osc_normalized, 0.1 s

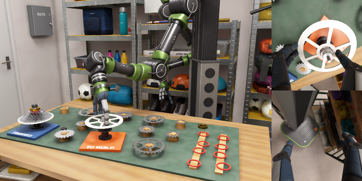R 92 -143 844, -4 56 -82, 63 65 42, 126, tips 0 -75 146, 12 74 147, -12 74 147. L 507 586 1000, 1 -1 -100, -36 93 -1, 97, tips 0 58 146, 12 -55 147, -12 -56 147. Base. Camera 427 1541 1352, -6 -97 -24, -100 7 -2

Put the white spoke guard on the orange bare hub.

[0.000, 0.000, 0.000, 0.000, 0.000, 0.000, -1.00, 0.000, 0.000, 0.000, 0.000, 0.000, 0.000, 0.000, 0.000, 0.000, 0.000, -0.001, -0.041, 0.000, 0.000, 0.000, -0.31, 0.000, 0.000, 0.000, 0.000, 0.000, 0.000, 0.000, 0.000, 0.000, 0.000, 0.000, 0.000]
